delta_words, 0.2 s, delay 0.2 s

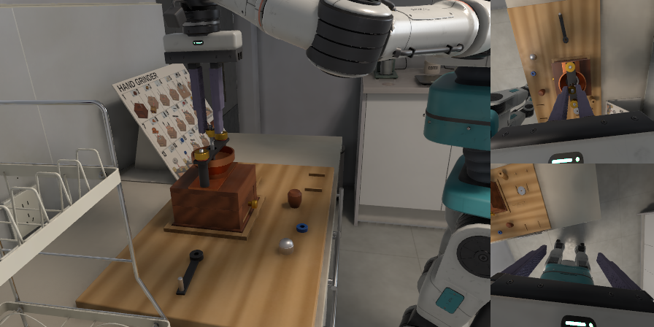R 302 67 1003, 0 100 0, 58 0 81, 128. L -75 203 689, 0 100 0, -98 0 22, 19. Base. Camera 415, -2 38 93, 100 5 0

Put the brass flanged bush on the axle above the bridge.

R right 0 L down 21 away 1 tipaway 0 close 19 B500500500
